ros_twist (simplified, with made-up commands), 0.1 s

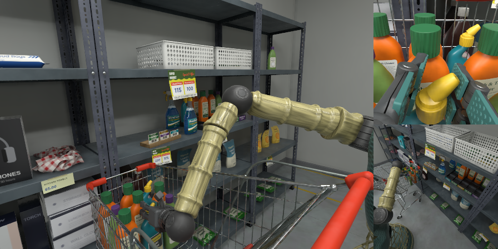R 926 -223 237, 50 -83 -25, -86 -44 -25, 32. Base. Camera 820 511 709, -7 -98 -21, -100 8 -4

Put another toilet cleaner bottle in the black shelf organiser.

twist: {linear: {x: 0.000, y: -0.001, z: 0.089}, angular: {x: 0.00, y: 0.00, z: 0.00}}
gripper: {position: 0.000}
cmd_vel: {linear: {x: 0.000, y: 0.000}, angular: {z: 0.00}}
